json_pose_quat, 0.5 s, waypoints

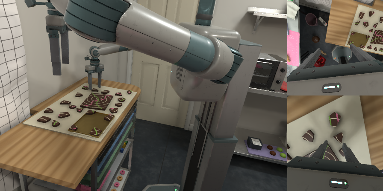R 522 -603 51, 0 1 -100, -79 -62 0, 65. L 586 104 413, 0 0 -100, 0 -100 0, 128. Base. Camera 421 842 634, -17 -90 -40, -99 14 10
{"right": {"position": [0.522, -0.603, 0.051], "rotation": [0.002, -0.899, 0.438, 0.003], "gripper": 0.065}, "left": {"position": [0.586, 0.104, 0.413], "rotation": [0.001, -1.000, -0.001, 0.001], "gripper": 0.128}, "base": [0.000, 0.000, 0.000]}

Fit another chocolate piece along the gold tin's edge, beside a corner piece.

{"right": {"position": [0.531, -0.630, 0.049], "rotation": [-0.001, -0.895, 0.447, -0.001]}, "left": {"rotation": [0.000, -1.000, -0.001, 0.001]}}
